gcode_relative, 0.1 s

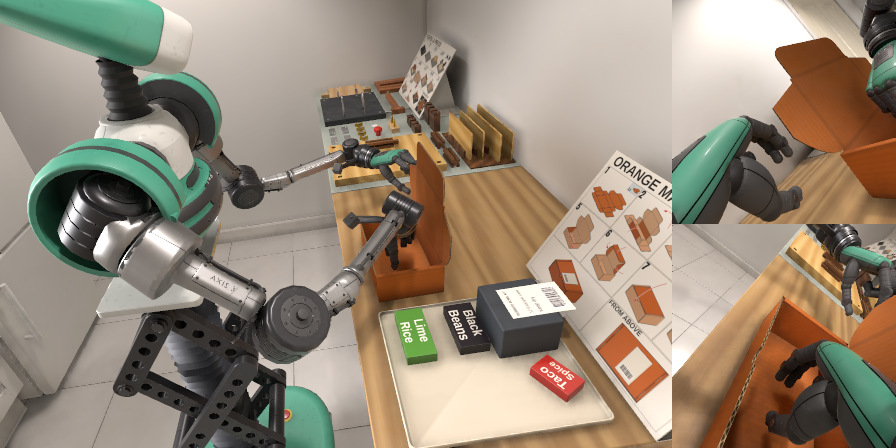R 455 52 916, 0 0 -100, 8 100 0, 36, tips 15 21 124, 23 73 126, 7 72 125, -10 41 65, -21 39 60. L 551 259 987, 52 -57 -63, -43 47 -77, 36, tips 15 -22 124, 24 -72 125, 6 -73 125, -10 -40 66, -21 -39 59. Base. Camera 321 -757 1549, 1 84 -54, 99 -9 -12

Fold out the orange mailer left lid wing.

T1 G91 G1 X0.1 Y0.3 Z-4.6 A0.0 B0.0 C0.0 S36.1
T2 G91 G1 X0.3 Y-5.9 Z0.0 A0.0 B0.0 C0.0 S36.3
